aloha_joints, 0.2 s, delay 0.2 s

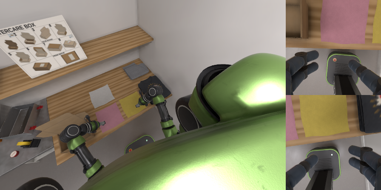R joints 9 -18 129 42 -103 90, 378 -190 283, 21 0 -98, 0 -100 0, 52, tips 0 -35 145, 12 34 146, -12 34 146. L joints 9 -18 129 43 -103 89, 377 191 283, 21 0 -98, 0 -100 0, 51, tips 0 35 146, 12 -33 147, -12 -33 147. Torso joints 839. Base. Head -29 61. Camera 89 -33 1028, 43 -24 -87, -49 -87 0
[0.164, -0.314, 2.254, 0.745, -1.791, 1.556, 0.41, 0.000, 0.035, 0.146, 0.012, -0.033, 0.147, -0.012, -0.033, 0.147, 0.155, -0.311, 2.253, 0.740, -1.790, 1.563, 0.42, 0.000, -0.035, 0.145, 0.012, 0.034, 0.146, -0.012, 0.034, 0.146, 0.839, 0.000, 0.000, 0.000, -0.507, 1.058]

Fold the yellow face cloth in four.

[0.167, -0.315, 2.254, 0.746, -1.792, 1.554, 0.41, 0.000, 0.036, 0.145, 0.012, -0.034, 0.147, -0.012, -0.034, 0.147, 0.153, -0.312, 2.255, 0.739, -1.788, 1.564, 0.42, 0.000, -0.036, 0.145, 0.012, 0.034, 0.146, -0.012, 0.034, 0.146, 0.839, 0.009, -0.081, 0.022, -0.507, 1.058]
